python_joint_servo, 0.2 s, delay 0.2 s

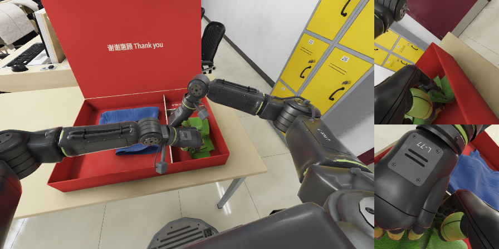R joints 69 38 -72 96 86 -76 -32, 460 -113 39, -2 -23 -97, 6 97 -23, 2, tips 16 42 123, 18 60 127, 3 58 127, -13 50 122, -28 52 109. L joints 79 18 -99 105 73 -32 -11, 377 -132 32, 19 -21 -96, 15 97 -19, 5, tips 14 -32 125, 22 -51 126, 5 -53 126, -12 -48 122, -27 -52 108. Torso joints 336. Base. Head -16 49. Camera 98 -23 522, 63 -18 -75, -28 -96 0
right.servo_j([1.207, 0.655, -1.254, 1.680, 1.509, -1.334, -0.558])
right.gripper.move(0.002)
right.move_thumb(0.016, 0.042, 0.123)
right.move_index(0.018, 0.060, 0.127)
right.move_middle(0.003, 0.058, 0.127)
right.move_ring(-0.013, 0.050, 0.122)
right.move_little(-0.028, 0.052, 0.109)
left.servo_j([1.380, 0.315, -1.720, 1.826, 1.265, -0.559, -0.190])
left.gripper.move(0.005)
left.move_thumb(0.014, -0.032, 0.125)
left.move_index(0.022, -0.051, 0.126)
left.move_middle(0.005, -0.053, 0.126)
left.move_ring(-0.012, -0.048, 0.122)
left.move_little(-0.027, -0.052, 0.108)
torso.move(0.336)
base.move(0.000, 0.000, 0.000)
head.move(-0.279, 0.849)

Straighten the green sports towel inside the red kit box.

right.servo_j([1.201, 0.662, -1.248, 1.680, 1.515, -1.326, -0.568])
right.gripper.move(0.016)
right.move_thumb(0.015, 0.029, 0.125)
right.move_index(0.021, 0.062, 0.125)
right.move_middle(0.004, 0.062, 0.125)
right.move_ring(-0.013, 0.062, 0.122)
right.move_little(-0.028, 0.064, 0.109)
left.servo_j([1.380, 0.313, -1.722, 1.826, 1.259, -0.565, -0.182])
left.gripper.move(0.000)
left.move_thumb(0.020, -0.074, 0.104)
left.move_index(0.018, -0.029, 0.115)
left.move_middle(0.005, -0.040, 0.120)
left.move_ring(-0.011, -0.043, 0.119)
